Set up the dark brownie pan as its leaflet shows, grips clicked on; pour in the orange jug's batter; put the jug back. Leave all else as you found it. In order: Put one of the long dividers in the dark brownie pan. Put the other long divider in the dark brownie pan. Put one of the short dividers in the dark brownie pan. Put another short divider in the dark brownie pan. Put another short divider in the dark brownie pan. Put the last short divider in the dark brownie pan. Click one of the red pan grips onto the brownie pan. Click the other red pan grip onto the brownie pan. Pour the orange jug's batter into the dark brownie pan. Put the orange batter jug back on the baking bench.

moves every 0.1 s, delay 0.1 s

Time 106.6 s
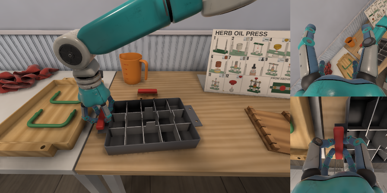C539 R464569313500600502576501435028t500481621i521500622m500522622r480500621e530487305 L439440292539529588592485464126t500573623i573500623m500427623r427500623e365468221 E480538

R501505499
hold
R501504499
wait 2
R501498499
R501494499
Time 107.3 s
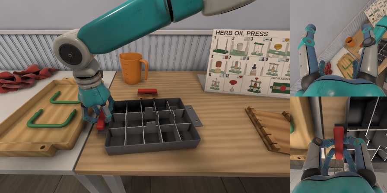C539 R464569312501600502576501435028t500481621i521500623m500522622r480500622e530487305 L439440292539529588592485464126t500573623i573500623m500427623r427500623e365468221 E480538

R500493500
hold
hold
hold
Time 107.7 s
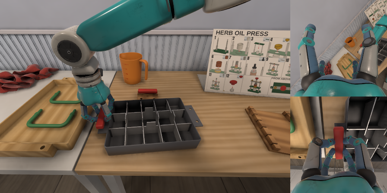C539 R464568312501600503576501435028t500481621i521500623m500522622r480500622e531486305 L439440292539529588592485464126t500573623i573500623m500427623r427500623e365468221 E480538

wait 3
R501500499
R502502500
R502502500
R501502500
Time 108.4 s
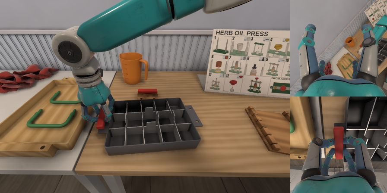C539 R465568313501600503576501435028t500481621i521500623m500522622r480500622e531487305 L439440292539529588592485464126t500573623i573500623m500427623r427500623e366468221 E480538

R500503499
R500503498500500501500
R500503499
R500504499
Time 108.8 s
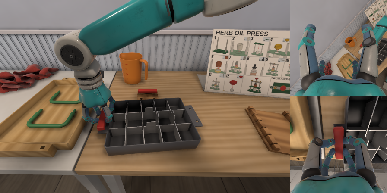C539 R465570313500600503576502435028t500481621i521500623m500522622r480500622e531488305 L439440292539529588592485464126t500573623i573500623m500427623r427500623e366468221 E480538

R500505499
R500505499
R500507499
R500507499
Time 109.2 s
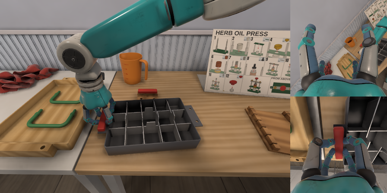C539 R465571313500600503576502435028t500481621i521500623m500522622r480500622e530489304 L439440292539529588592485464126t500573623i573500623m500427623r427500623e365468221 E480538

hold
hold
R500505499
R500502499
R500500499
